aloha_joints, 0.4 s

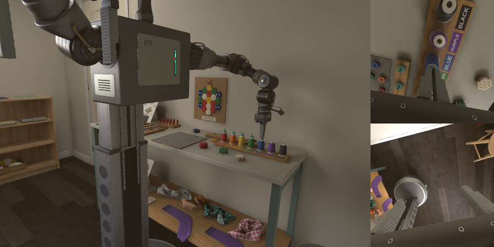R joints -18 134 22 108 -73 39 130, 426 -468 1249, 0 0 -100, 0 -100 0, 110. L joints 73 87 -97 104 -67 -6 105, 323 593 905, 0 0 -100, 0 -100 0, 4. Torso joints 817. Base. Camera 721 -604 1226, -60 77 -22, 79 62 2
[1.268, 1.526, -1.685, 1.811, -1.171, -0.108, 1.830, 0.04, -0.316, 2.347, 0.390, 1.884, -1.267, 0.674, 2.274, 1.00, 0.817, 0.000, 0.000, 0.000]

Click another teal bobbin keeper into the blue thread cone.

[1.253, 1.519, -1.694, 1.795, -1.147, -0.109, 1.820, 0.00, -0.316, 2.347, 0.390, 1.884, -1.267, 0.675, 2.274, 1.00, 0.817, 0.000, 0.000, 0.000]
